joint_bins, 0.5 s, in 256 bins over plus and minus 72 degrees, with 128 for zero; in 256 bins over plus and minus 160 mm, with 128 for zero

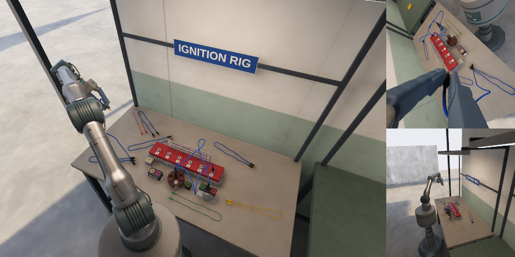R joints -39 43 53 -27 109 24, 551 284 458, -6 -60 -80, -22 79 -58, 12. Torso joints 266. Base. Camera -274 -226 1179, 70 4 -71, 7 -100 2

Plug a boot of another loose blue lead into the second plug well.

124 123 108 110 130 115 1 128 128 128 128
